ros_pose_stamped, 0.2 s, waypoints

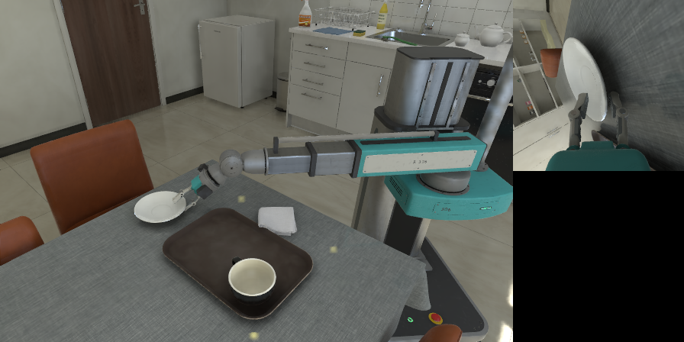R 114 -848 27, 14 -78 -61, -11 59 -80, 30. Camera 951 -692 655, -85 7 -53, 7 100 1
pose: {position: {x: 0.1137, y: -0.8485, z: 0.0266}, orientation: {x: -0.084, y: 0.892, z: -0.442, w: 0.039}}
gripper: {position: 0.0300}

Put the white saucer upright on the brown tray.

pose: {position: {x: 0.1139, y: -0.8485, z: 0.0264}, orientation: {x: -0.084, y: 0.892, z: -0.442, w: 0.039}}
gripper: {position: 0.0000}
